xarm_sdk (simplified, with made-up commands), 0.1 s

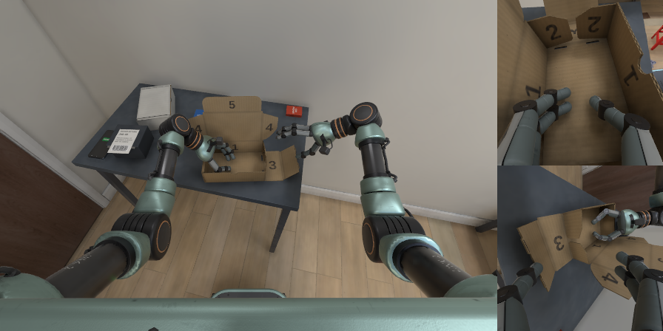R 593 -143 890, 12 78 -62, 9 61 79, 108, tips 0 -64 145, 12 61 147, -12 60 147. L 586 72 802, 4 -62 -79, -98 12 -14, 26, tips 0 22 145, 12 -22 146, -12 -20 146. Base. Head 0 55. Camera 121 -2 1445, 57 0 -82, 0 -100 0
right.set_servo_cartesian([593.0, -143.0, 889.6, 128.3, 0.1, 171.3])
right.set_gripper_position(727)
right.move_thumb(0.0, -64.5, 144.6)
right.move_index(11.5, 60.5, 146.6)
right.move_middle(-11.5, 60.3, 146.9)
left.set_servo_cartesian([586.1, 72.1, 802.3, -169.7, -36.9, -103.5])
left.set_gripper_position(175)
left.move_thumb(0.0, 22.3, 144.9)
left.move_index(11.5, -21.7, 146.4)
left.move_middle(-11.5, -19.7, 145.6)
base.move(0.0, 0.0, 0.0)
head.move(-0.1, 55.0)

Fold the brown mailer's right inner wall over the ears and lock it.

right.set_servo_cartesian([593.7, -129.4, 893.0, 126.3, -0.3, 171.3])
right.set_gripper_position(663)
right.move_thumb(0.0, -54.5, 146.6)
right.move_index(11.5, 60.8, 146.9)
right.move_middle(-11.5, 60.7, 146.9)
left.set_servo_cartesian([582.3, 72.2, 786.4, -170.6, -36.8, -102.9])
left.set_gripper_position(233)
left.move_thumb(0.0, 28.6, 147.5)
left.move_index(11.5, -22.0, 146.5)
left.move_middle(-11.5, -22.7, 147.6)
base.move(-0.1, -0.1, 0.0)
head.move(0.0, 55.0)
